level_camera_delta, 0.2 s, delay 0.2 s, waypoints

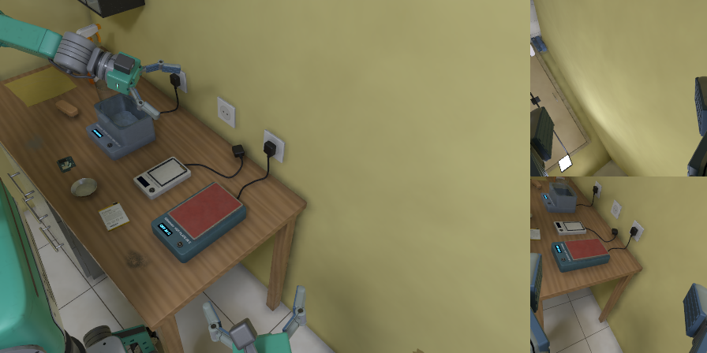R 17 557 271, -12 27 95, 98 -12 16, 116. L -186 554 767, 94 32 -14, 24 -28 93, 116. Base. Camera 965, 4 73 68, 100 -6 0

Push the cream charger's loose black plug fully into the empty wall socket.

R501500499500500500500 L501500499500500500500 B500506480
